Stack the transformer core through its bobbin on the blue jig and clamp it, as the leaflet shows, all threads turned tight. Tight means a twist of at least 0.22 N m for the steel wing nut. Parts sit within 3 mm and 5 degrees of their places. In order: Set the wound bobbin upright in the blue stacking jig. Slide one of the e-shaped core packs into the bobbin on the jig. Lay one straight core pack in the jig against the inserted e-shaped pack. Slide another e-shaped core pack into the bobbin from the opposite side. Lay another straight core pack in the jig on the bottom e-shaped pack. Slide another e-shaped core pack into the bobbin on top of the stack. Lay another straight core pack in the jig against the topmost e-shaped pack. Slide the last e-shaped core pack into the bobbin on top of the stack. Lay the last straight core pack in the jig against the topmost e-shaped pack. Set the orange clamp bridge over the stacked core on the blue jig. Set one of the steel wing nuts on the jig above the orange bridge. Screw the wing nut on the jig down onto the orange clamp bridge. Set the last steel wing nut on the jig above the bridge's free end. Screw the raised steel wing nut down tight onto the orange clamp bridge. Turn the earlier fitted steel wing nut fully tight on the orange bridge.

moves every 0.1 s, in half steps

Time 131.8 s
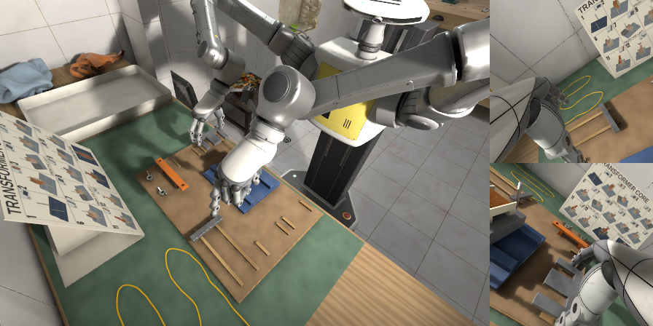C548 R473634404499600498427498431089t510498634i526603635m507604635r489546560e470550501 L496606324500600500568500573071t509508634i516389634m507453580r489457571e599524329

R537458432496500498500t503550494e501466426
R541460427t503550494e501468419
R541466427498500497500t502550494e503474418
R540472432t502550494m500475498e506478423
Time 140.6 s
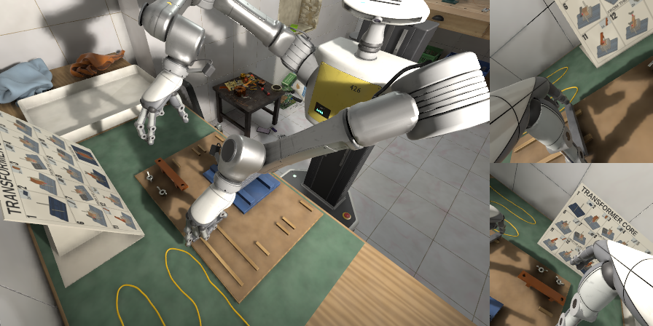C548 R449606377500600500428500431104t509491633i526611635m507611635r489544571e469545482 L477643324498600500568501573069t509508633i516392635m507453580r489457571e572547326

Lt500499500i500505500
Lt499503500i500505500
Li500503500
Lt500497501i500504501r500500499
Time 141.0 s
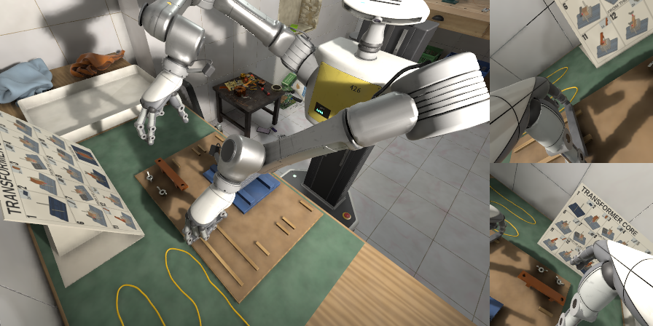C548 R449606377500600500428500431104t509491633i526611635m507611635r489544571e469545482 L477643324498600500568501573068t509509633i516396635m507453580r489457571e572547326

Lt500491502i500508502m500500497r500500497
Lt500487503i501512502
Lt499489502m500500496r500500497
Lt500488502i501513501m500500497r500500497
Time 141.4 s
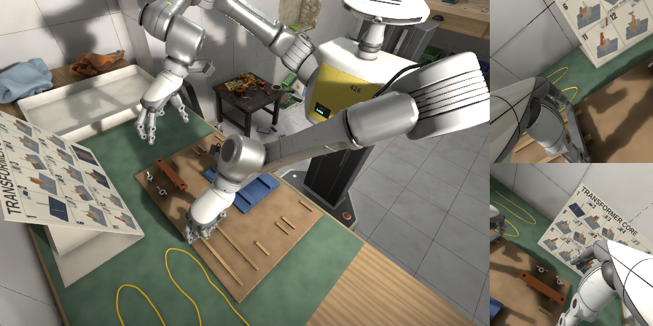C548 R449606377500600500428500431104t509491633i526611635m507611635r489544571e469545482 L477643324498600500568501573064t509506634i517398636m507453576r489457568e572547326

Lt500488502i500513501m500500497r500500497
Lt500488502m500500497r500500497
Lt500488502m500500497r500499497
Lt500488502m500500497r500499497
L504490500t500488502m500500497r500499497
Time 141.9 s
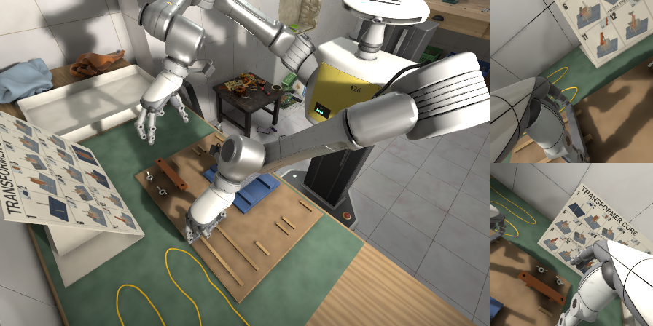C548 R449606377500600500428500431104t509491633i526611635m507611635r489544571e469545482 L477643324498600500568501573064t509506634i517398636m507453572r489456563e572547326

L504480500t500488502m500500497
L503464501t500488502m500499497r500499498
L504452502t500488502
L507440507t500488502r500498499
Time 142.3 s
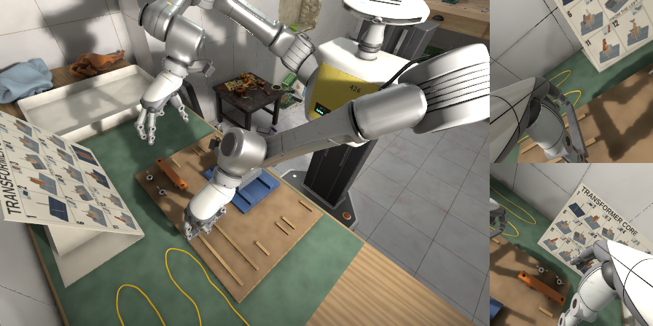C548 R449606377500600500428500431104t509491633i526611635m507611635r489544571e469545482 L477637324498600500568501573064t509506634i517398636m507452568r489455561e574543327

L514434515499500498500t500488502e517460520
L530436533t500488502e524452523
L548444553t500488502e530452521
L559462567t500488502e531458519
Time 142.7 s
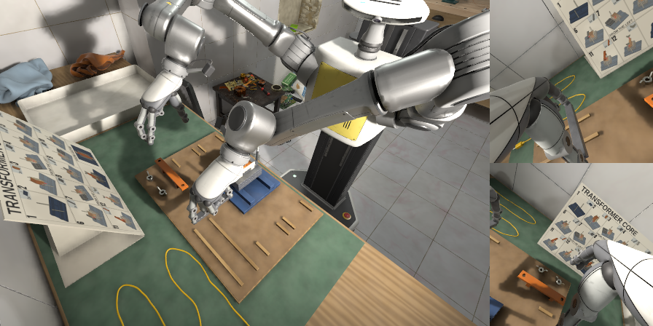C548 R449606377500600500428500431104t509491633i526611635m507611635r489544571e469545482 L483625330499600499568502573064t509506634i517398636m507452568r489453560e580533331

L566480574t500488502e526464519
L568492578499500498500t500488502e519470519
R502498499 L565496577t500488502e515472519
L559500571t500488502e510476520
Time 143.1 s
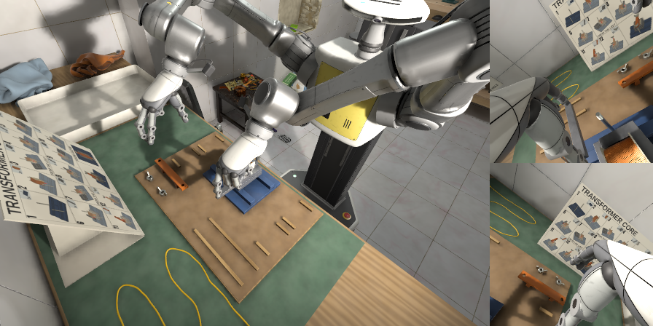C548 R449606377500600500428500431104t509491633i526611635m507611635r489544571e469545482 L496622346498600498568503573064t509506634i517398636m507452568r489453560e586526335

L554502563t500488502e506482520
L545506552501500497500t500488502
L534512542t500488503
L520518528t500488503
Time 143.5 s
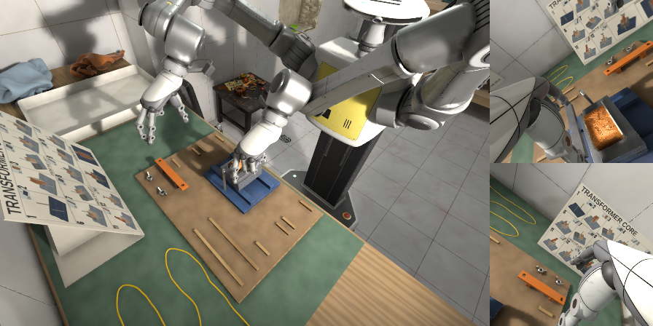C548 R449606377500600500428500431104t509491633i526611635m507611635r489544571e469545482 L505624357499600498568502573065t509507634i517399636m507452568r489453560e587522338

L509520514t500487503
L503514505t500487503
Lt500487503
Lt501487503
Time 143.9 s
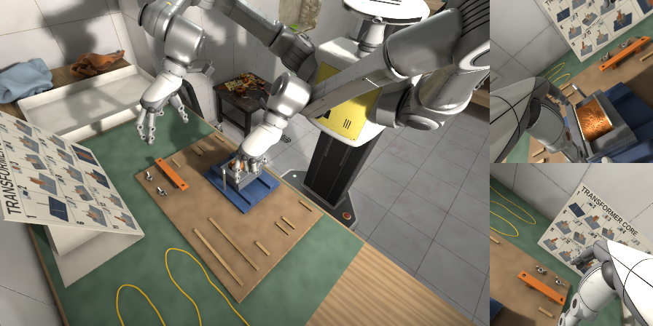C548 R449606377500600500428500431104t509491633i526611635m507611635r489544571e469545482 L506627359500600498568502573065t509507634i517399636m507452568r489453560e585524339

Lt501487503
Lt501487503
L500502500501500502500t501487503
L500506500503500501500t501487503
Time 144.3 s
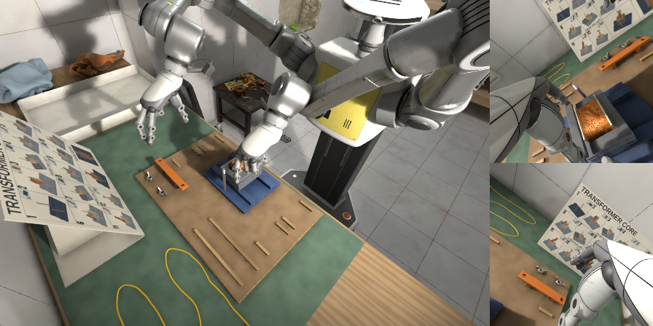C548 R449606377500600500428500431104t509491633i526611635m507611635r489544571e469545482 L506627359499600499568502573065t509507634i517398636m507452568r489453560e584524338

L498510501504500502500t501487503
L498510501t501487503
L498508501t501487503
L501506502
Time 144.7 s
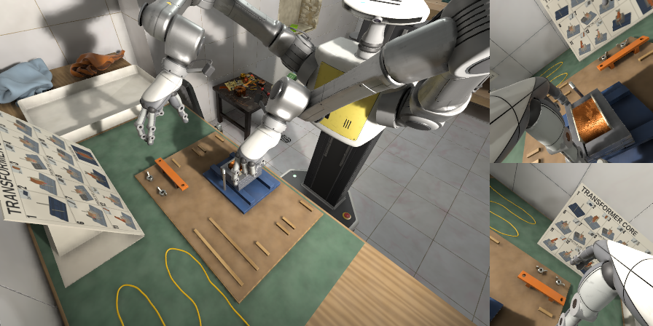C548 R449606377500600500428500431104t509491633i526611635m507611635r489544571e469545482 L505629359499600500568501573065t509507634i517399636m507452568r489453560e583526337

L501502502
hold
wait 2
Lt500494502i500506501
L503498501t500499500i500500501
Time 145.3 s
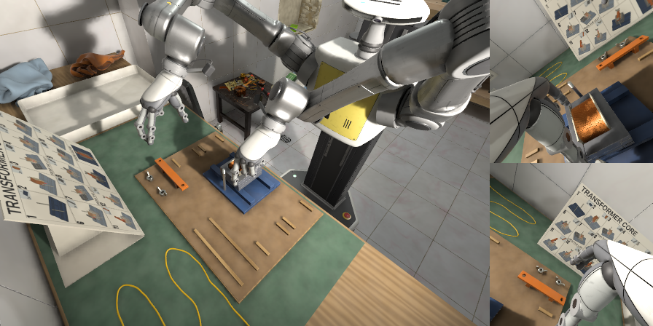C548 R449606377500600500428500431104t509491633i526611635m507611635r489544571e469545482 L504630360499600500568501573065t509507634i516398636m507452568r489453560e583526337

L504496502t500499500i500499500
Lt500499500
L506498501t500499500i501500500
Li500499500
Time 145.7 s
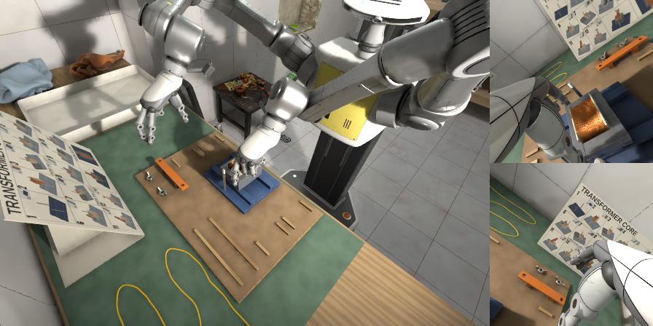C548 R449606377500600500428500431104t509491633i526611635m507611635r489544571e469545482 L505630360498600500568501573066t509507634i516396636m507452568r489453560e583526337

hold
hold
Li500501500
Lt500500499
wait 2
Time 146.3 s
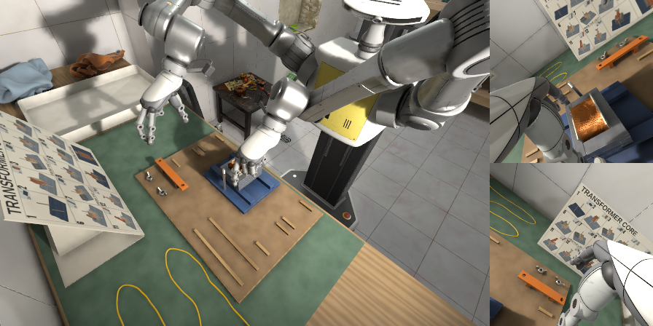C548 R449606377500600500428500431104t509491633i526611635m507611635r489544571e469545482 L505630360498600500568501573066t509506633i516395636m507452568r489453560e583526337

Lt500499500
Lt500500501
hold
Li500501501
hold
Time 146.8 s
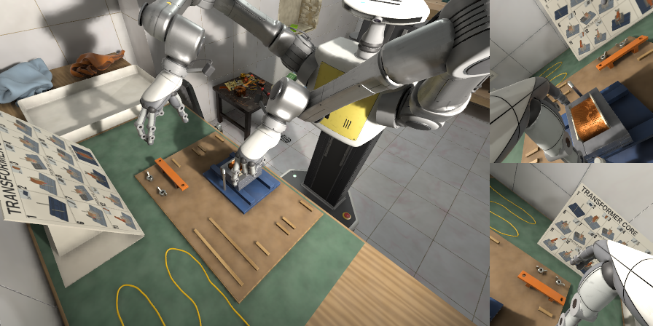C548 R449606377500600500428500431104t509491633i526611635m507611635r489544571e469545482 L505630360498600500568501573067t509507634i516395636m507452568r489453560e583526337

hold
L503498501i500501500
R502504496t501504500i500497500m500496500 L504488500
R501518490t501508500i500493500m500493500 L505472497e516484506
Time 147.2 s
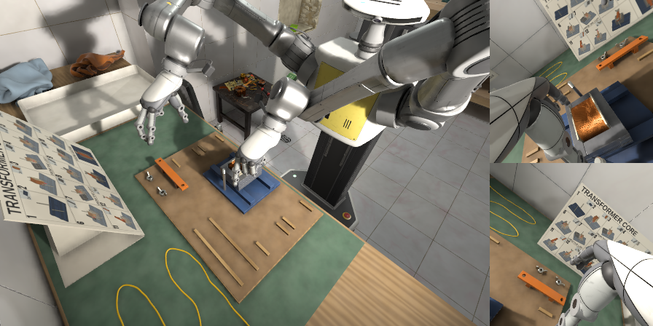C548 R449607377500600500428500431102t509492634i526610636m507610635r489544571e469545482 L505629360498600500568501573067t509507634i516395636m507452568r489453560e583526337

R498534485t502510500i500491500m500490500 L513458487500504500500e537478498
R494548480t502510500i500491500m500490500 L528452473500510500500t500501500i500498500m500501503r500501503e559480481
R495560473t502510500i500490500m500489500 L546456452500520500500t500502500i500494499m500501506r500501505e585490455
R494570468t502510500i500490500m500489500 L560462434500528500500t500503500m500500506r500501506e610504438
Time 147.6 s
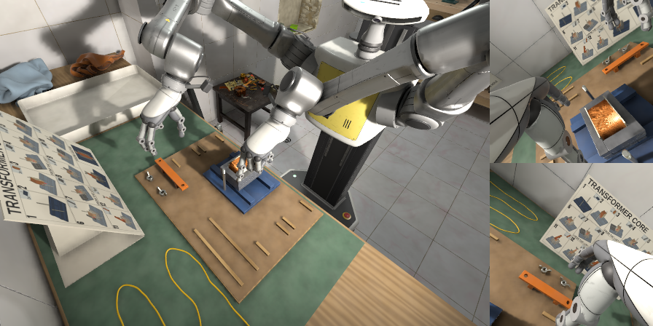C548 R447617373500600500428500431076t511505634i526598636m507597635r489544571e467548476 L510620354498600500574501568069t509508634i516393636m507453571r489454563e596521333

R495570470t502510500i500489500m500489500 L571468422500534500500i500497499m500500507r500501506e627516432
R495562477t502511500i500489500m500489500 L576472419500536500500t500501500m500500506r500501505
R498548485t502511500i500489500m500489500 L576472421499536498500t500499500r500502504e639542438
R498536494i500495500m500495500e495512477 L576472421499536498500t500499500m500500502e637556444
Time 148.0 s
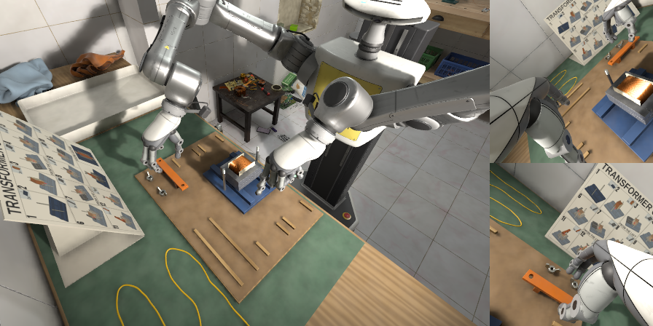C548 R446630368500600500428500431048t513519634i526583636m507583635r489544571e464553469 L525614338498600500588501547071t509510633i516392636m507453579r489456570e625527320

R501522497t500502500i500495500m500496500 L575472420499534498500m500500501e632566454
Rt500502500 L573474421499534498500r500500501e618558473
Rt500506499i499495499m500495499 L564476429499532498500
Rt500499500i500499500m500499500 L552478441499526498500
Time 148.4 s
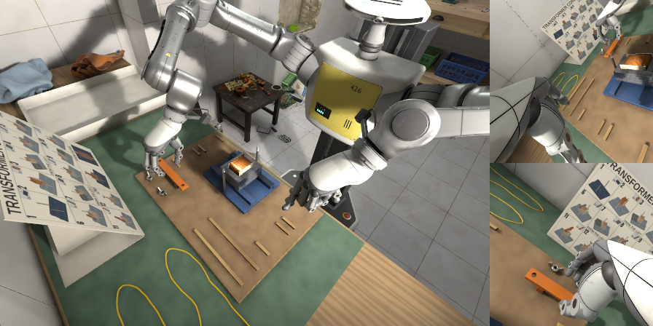C548 R446633367500600500428500431039t514523634i525578635m507578635r489544571e464553467 L539609321499600500597501524069t509508633i516392636m507453580r489457571e651539313

Rt500501500i500499500m500499500 L542482454499520498500
Rt500498501i500501501m500502501 L532488468499516498500
Ri500501500 L519490481499510498500
Rm500501500 L507494493
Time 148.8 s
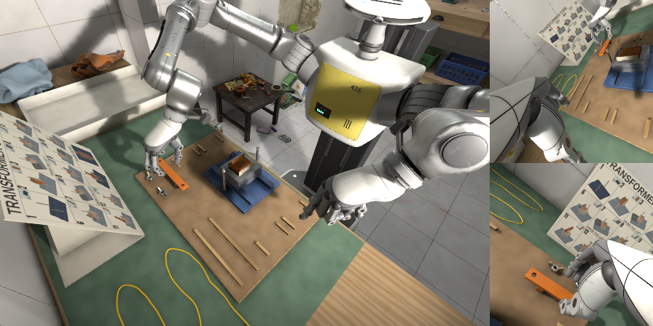C548 R446633367500600500428500431039t514523634i525578636m507579636r489544571e464553467 L546607313499600500599501512070t509508633i516392636m507453580r489456572e660544313

hold
L499500503499500498500
hold
hold
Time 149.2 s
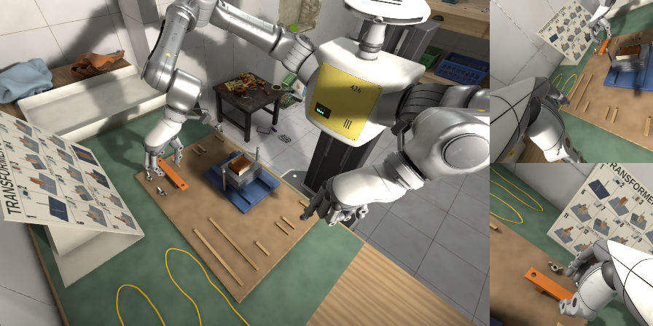C548 R446633367500600500428500431040t514523634i525579635m507579635r489544571e464553467 L546606313500600500599500512070t509508633i516392636m507453580r489456572e660544313

L502498503
R498498504
hold
L499500503
hold
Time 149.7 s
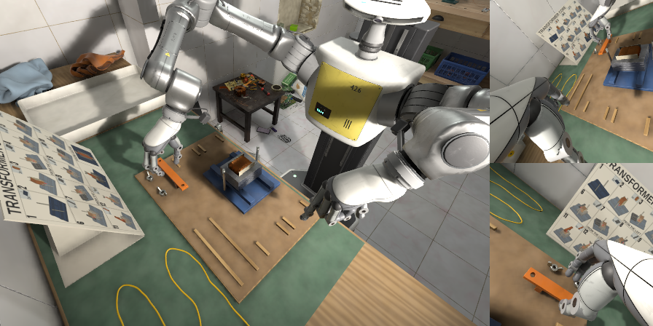C548 R445633367500600500428500431040t514523634i525579635m507579635r489544571e464554468 L546606313500600500599500512070t509508633i516392636m507453580r489456572e660544313

hold
R502510503
R502520503
R500526504
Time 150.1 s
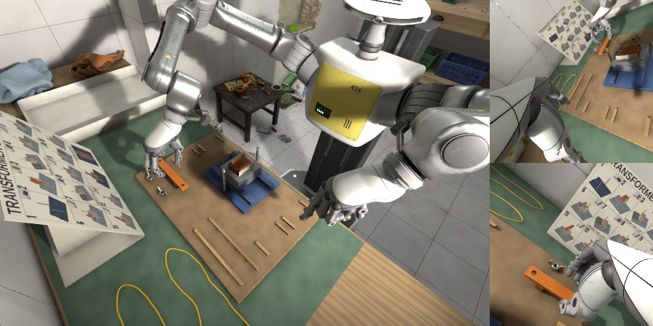C548 R445635368500600500428500431040t514523634i525579635m507579635r489544571e464554467 L546607313500600500599500512070t509508633i516392636m507453580r489456572e660544313

R499526503
R501522502
R503516501
hold
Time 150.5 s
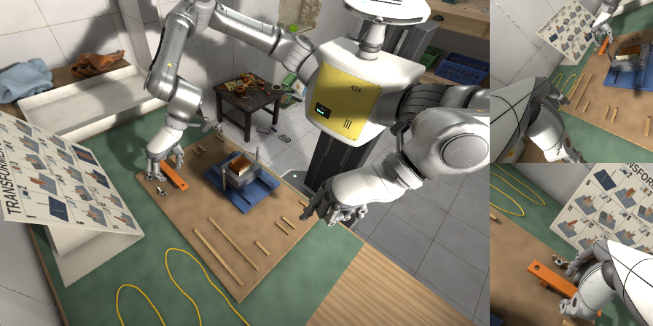C548 R445640368500600500428500431040t514523634i525579635m507579635r489544571e463556466 L546607313500600500599500512070t509508633i516392636m507453580r489456572e660544313

hold
hold
R499500503t501504500i500497500m500497500
Rt501505500i500495500m500495500
R501500502t501505500i500495500m500495500
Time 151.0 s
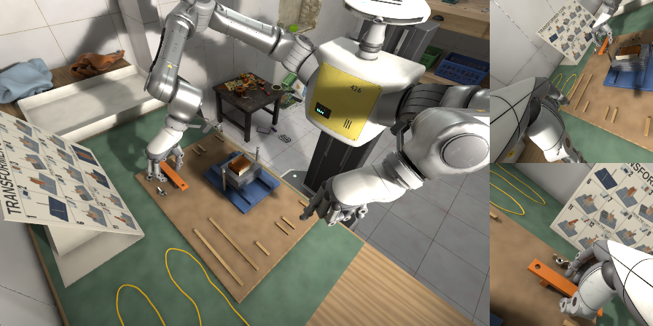C548 R445641368500600500428500431034t514526634i525576635m507576635r489544571e463557466 L546607313500600500599500512070t509508633i516392636m507453580r489456572e660544313

Rt501504500i500495500m500495500
Rt501504500i500495500m500495500
Rt501504500i500495500m500495500
Rt501504500i500495500m500495500
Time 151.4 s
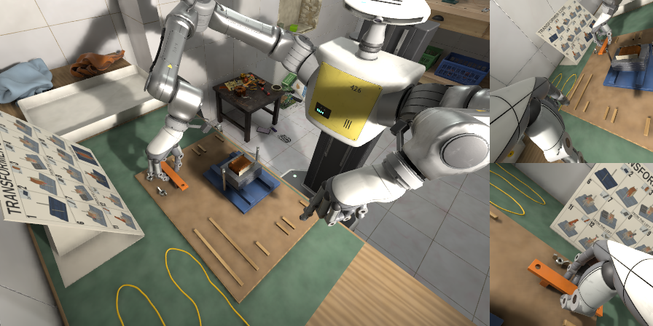C548 R445641368500600500428500431023t515531634i525570635m507570635r489544571e463557466 L546607313500600500599500512070t509508633i516392636m507453580r489456572e660544313

Rt501504500i500495500m500495500
Rt500499500i500497500m500499500
Rt501507498i499496499m500497498
Rt501516495i499493497m500493496r500500497
Rt502522493i498490496m499490496
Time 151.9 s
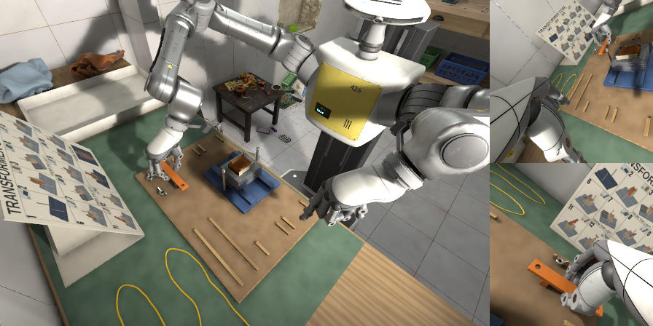C548 R445641368500600500428500431017t516533634i526567635m507567635r489544569e463557466 L546607313500600500599500512070t509508633i516392636m507453580r489456572e660544313

Rt502521493r500500497
Rt502520494i499490497r500500497
R501496502t502520493i499490497r500500497
R502488503t502520493r500500497
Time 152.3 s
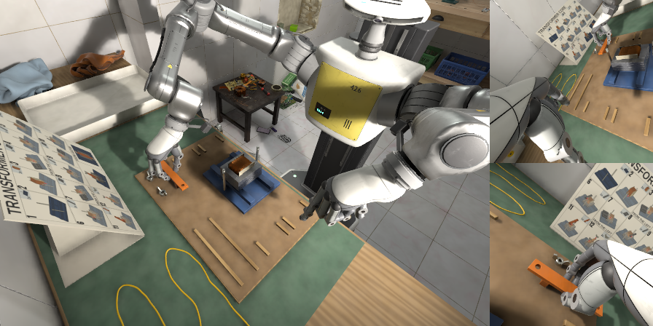C548 R445641368500600500428500431017t516534634i526567635m506567635r489544565e463557466 L546607313500600500599500512070t509508633i516392636m507453580r489456572e660544313

R502476503500502500500t501520493r500501497
R508462502500506500500t501520494m500490496r500501497
R517454501500512500500t501519494r500501497
R526452500500520500500t501519494r500501498
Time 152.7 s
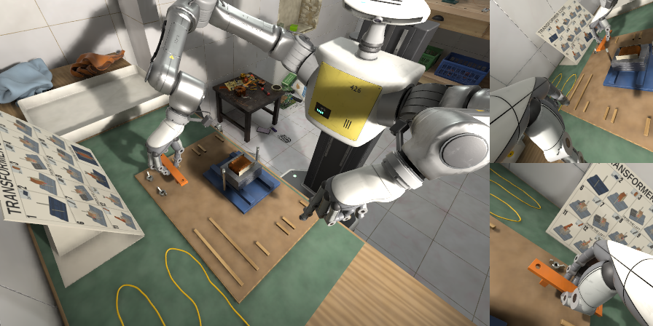C548 R447634368500600500423500436017t516534634i526567635m507567635r489545561e464553467 L546607313500600500599500512070t509508633i516392636m507453580r489456572e660544313

R535460499501526502500t501520494
R542464499501532502500t501520494r500501499
R547466499500538500500t501520494e530460457
R549466500500540500500t501520493
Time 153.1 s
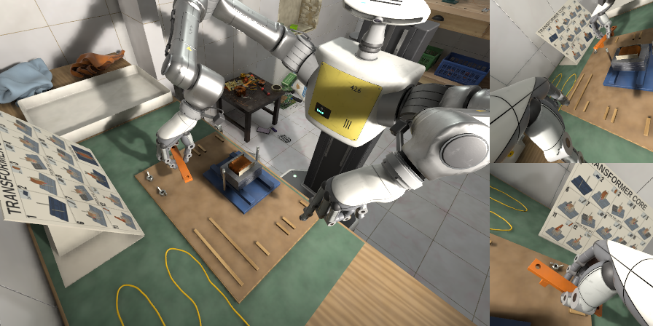C548 R456627367500600499410500456017t516534634i526567635m507567635r489546560e469546461 L546607313500600500599500512070t509508633i516392636m507453580r489456572e660544313

R549466500501540502500t501520493
R549468502503540501500t501520493
R549468502502540499500t501520493
R549468500502540499500t501520493
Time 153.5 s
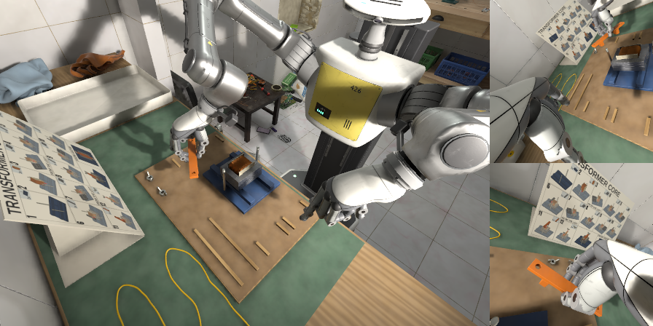C548 R466620367500600500401500484017t516534634i526567635m507567635r489546560e476539453 L546607313500600500599500512070t509508633i516392636m507453580r489456572e660544313

R549468500500540500500t501520493
R549468500500540500500t501520493
R548466501500540500500t501520493
R548468501502540499500t501520493
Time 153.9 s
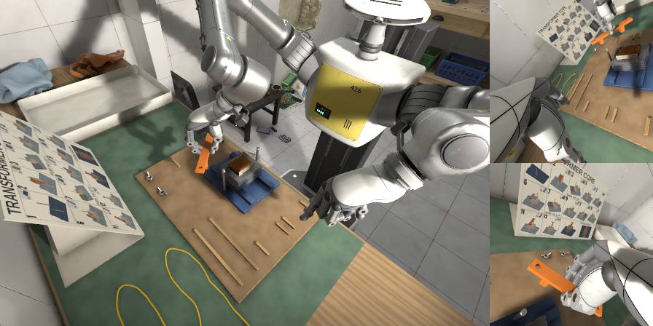C548 R476614367499600499401499513017t516534634i526567635m507567635r489546560e482534444 L546607313500600500599500512070t509508633i516392636m507453580r489456572e660544313

R548468501502538499500t501519493e538482455
R549468500502538499500t501519493
R549466500500540500500t501520493
R549468502500540500500t501520494
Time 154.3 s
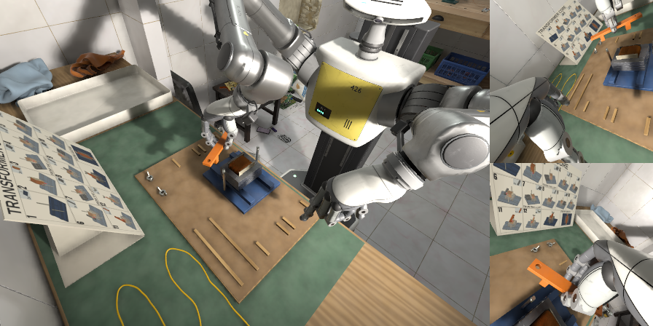C548 R486608366499600499408500540017t516534634i526567635m507567635r489546560e490530436 L546607313500600500599500512070t509508633i516392636m507453580r489456572e660544313

R547468503500540500500t501519494
R546472502500540500500t501519494
R548478501502538499500t501520493e539490464
R543502501502534499500t501520493e540492463
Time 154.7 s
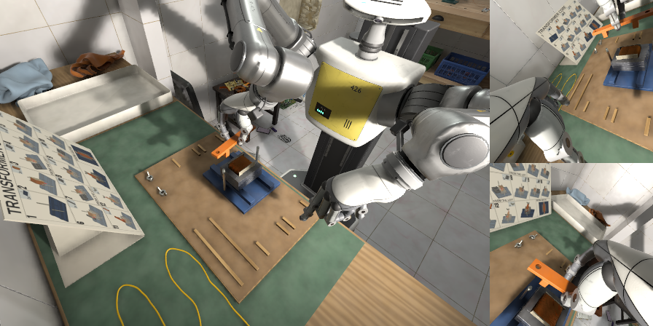C548 R496603366499600500423499564017t516534634i526567635m507567635r489546560e497528430 L546607313500600500599500512070t509508633i516392636m507453580r489456572e660544313

R534528502500530500500t501520493e527504464
R520548502499518498500t501520493e507520470
R507554503499508498500t501520493
R500544504t501519493
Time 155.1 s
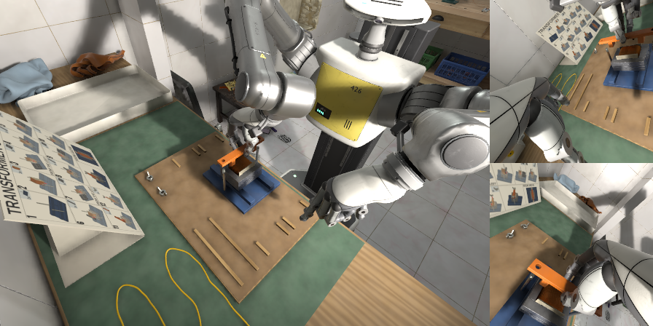C548 R500614366499600500431500573017t516534634i526567635m507567635r489546560e500530424 L546607313500600500599500512070t509508633i516392636m507453580r489456572e660544313

R500530504t500519493
R502514503t500519494
Rt500519494
Rt500519494
Rt500520494
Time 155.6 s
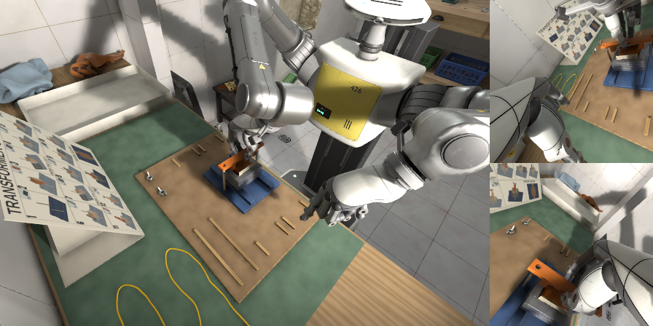C548 R500617366499600500431500573017t516534634i526567635m507567635r489546560e499532423 L546607313500600500599500512070t509508633i516392636m507453580r489456572e660544313

Rt500520494
Rt500520494
Rt500520493
Rt500520493
Rt500520493
R498496504t500520493
Rt500520493
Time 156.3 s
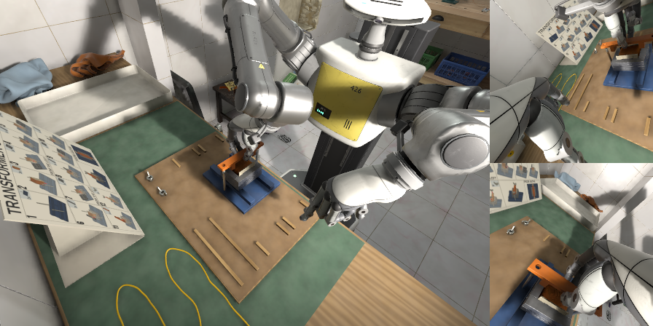C548 R499617366499600500431500572017t516534634i526567635m507567635r489546560e499532423 L546607313500600500599500512070t509508633i516392636m507453580r489456572e660544313

Rt500520493
R502500503502500499500t500520493
R500502504t500520493
R499506503501498497500t500520493
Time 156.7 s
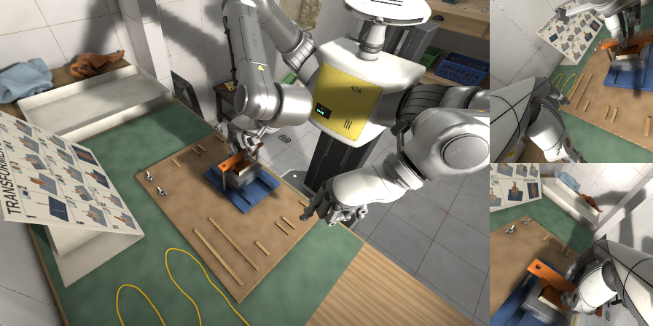C548 R499617366500600501431499572017t516534634i526567635m507567635r489546560e499533422 L546607313500600500599500512070t509508633i516392636m507453580r489456572e660544313

R498510504t500520493
R498514504502500499500t500520493
R500514504t500520493
R502512503t500520493
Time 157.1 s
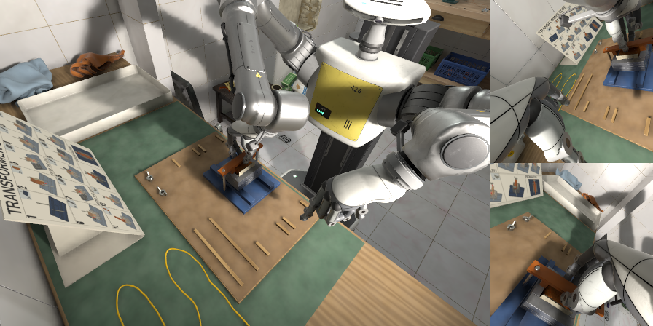C548 R499621366501600502431499572017t516534634i526567635m507567635r489546560e498535421 L546607313500600500599500512070t509508633i516392636m507453580r489456572e660544313

R500510504t500520494
R499510503t500520493
R499508503t500520493
R500504504t500520493
